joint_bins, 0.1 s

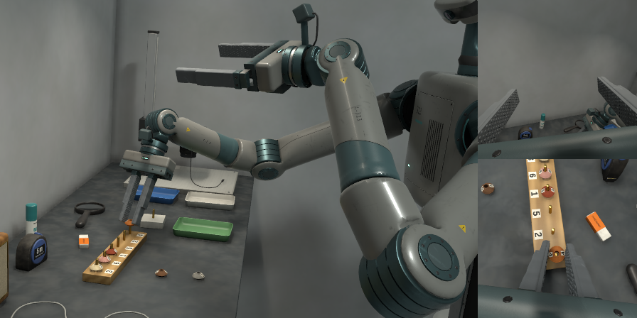R joints 56 21 -36 73 -117 87 -35, 778 -131 60, 22 46 -86, 90 -43 0, 26. L joints 61 46 -28 136 47 -64 -122, 626 149 469, 82 -56 -7, -52 -79 32, 128. Torso joints 671. Camera 633 1134 523, -8 -97 -22, -99 6 9

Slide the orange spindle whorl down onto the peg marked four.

127 128 128 127 128 127 127 45 128 128 128 128 128 128 128 255 128
